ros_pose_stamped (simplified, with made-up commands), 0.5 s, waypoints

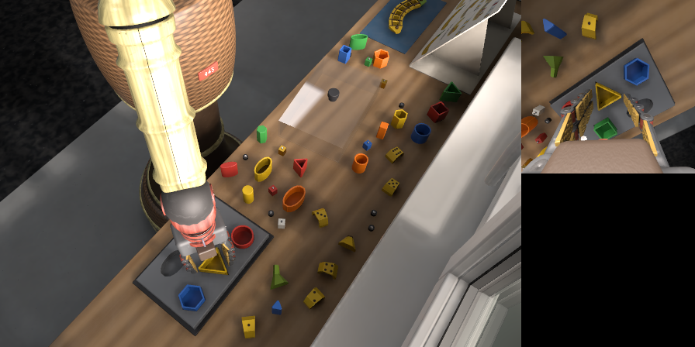R 547 -292 824, 0 0 -100, -35 -94 0, 65. Base. Camera 859 -409 1684, -39 34 -85, 68 74 -2
pose: {position: {x: 0.5471, y: -0.2923, z: 0.8243}, orientation: {x: -0.984, y: 0.179, z: 0.000, w: 0.000}}
gripper: {position: 0.0648}
base: {forward: 0.0000, left: 0.0000, turn_left: 0.000}

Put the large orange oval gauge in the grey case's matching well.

pose: {position: {x: 0.5481, y: -0.1570, z: 0.8634}, orientation: {x: -0.890, y: 0.456, z: -0.001, w: 0.000}}
gripper: {position: 0.0488}
base: {forward: -0.0001, left: 0.0000, turn_left: 0.000}
